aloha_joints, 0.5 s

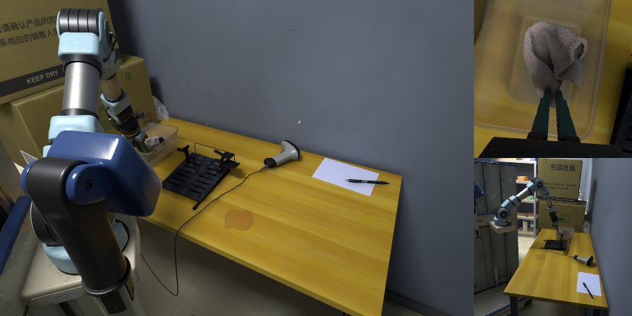R joints 10 47 7 104 133 -19 73, 748 -217 36, 25 -18 -95, -57 -82 1, 10. Torso joints 644. Camera -304 -325 695, 79 -21 -57, -27 -96 -3
[0.173, 0.822, 0.122, 1.815, 2.319, -0.335, 1.266, 0.13, 0.644]

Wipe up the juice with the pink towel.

[0.173, 0.823, 0.120, 1.816, 2.319, -0.333, 1.267, 0.06, 0.644]
